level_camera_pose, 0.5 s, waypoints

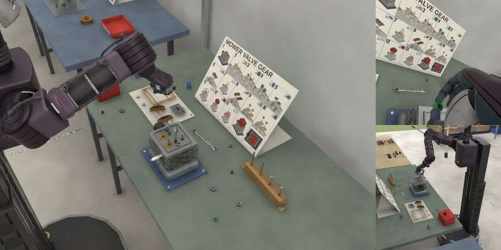R -75 833 997, 1 100 0, 100 -1 -1, 3, tips 14 27 90, 16 48 91, 5 37 57, -8 35 50, -18 34 45. Base. Camera 1080, 1 70 71, 100 -1 0
R481708499501600500600499499003t500500500i500500500m500500500r500500500l500500500 B500500500

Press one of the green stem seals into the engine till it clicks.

R481708499501600500600499499000t501502499i500497499m500499501r500500501l501499501 B444475397
